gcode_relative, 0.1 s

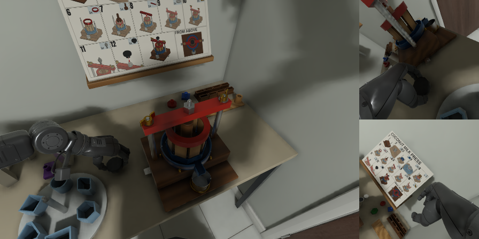R 590 -330 503, 21 15 -97, 79 56 26, 22, tips 14 21 124, 15 73 126, 6 43 74, -10 40 66, -21 39 59. L 430 128 39, 0 0 -100, -21 98 0, 47, tips 15 -15 125, 24 -77 125, 6 -77 125, -10 -41 58, -21 -40 53. Base. Head -13 43. Camera 113 -19 577, 65 -16 -74, -22 -98 2

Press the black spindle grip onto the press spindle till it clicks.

T1 G91 G1 X0.0 Y0.0 Z0.0 A0.0 B0.0 C0.0 S22.3
T2 G91 G1 X0.7 Y-1.7 Z14.7 A0.0 B0.0 C0.0 S32.6
